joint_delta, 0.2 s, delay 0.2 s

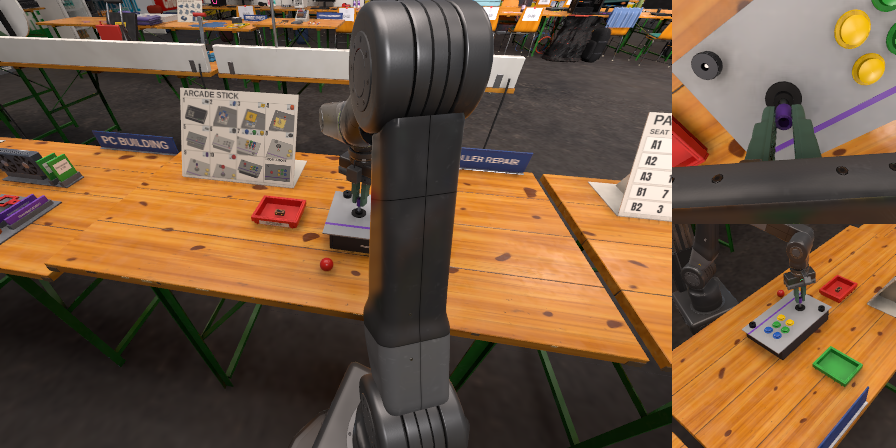R joints -39 29 81 0 70 50, 482 253 108, 0 0 -100, -19 -98 0, 14. Torso joints 380. Base. Camera -94 39 569, 67 33 -67, 45 -90 0

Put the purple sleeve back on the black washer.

R500507509500484500495 B500500500
